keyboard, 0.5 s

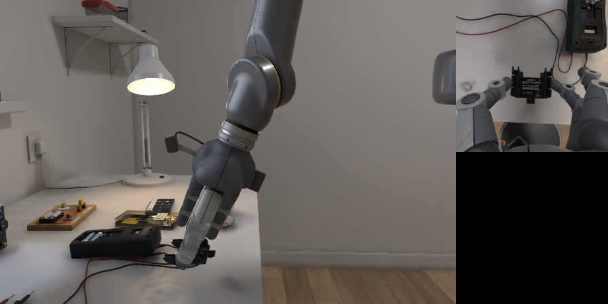R -61 240 623, -40 92 2, 5 1 100, 74, tips 0 -51 176, 30 94 176, 0 47 178, -30 94 176. Camera 313, 0 15 99, 100 0 0

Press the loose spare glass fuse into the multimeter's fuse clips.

> d16 f36 s15 x15
